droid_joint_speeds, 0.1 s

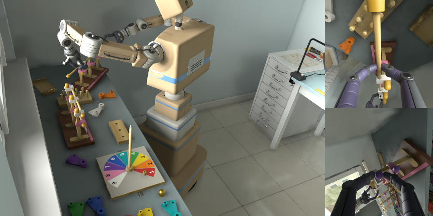R joints 91 20 -101 80 -10 5 -71, 563 57 183, 38 84 -38, -47 -17 -86, 15, tips 0 -16 146, 0 16 146. L joints 127 57 -118 81 -75 35 -43, 450 389 187, 14 -39 -91, 94 33 0, 5, tips 0 11 145, 0 -10 146. Torso joints 379. Base. Camera -777 1424 1051, 42 -70 -58, -82 -57 9

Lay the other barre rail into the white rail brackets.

[0.00, 0.00, 0.00, 0.00, 0.00, 0.00, 0.00, 1.00, 0.000, 0.000, 0.000, 0.000, 0.000, 0.000, -0.04, -0.05, 0.07, 0.06, 0.04, -0.03, 0.13, 1.00, 0.000, 0.000, 0.000, 0.000, 0.000, 0.000, 0.000, 0.000, 0.000, 0.00]
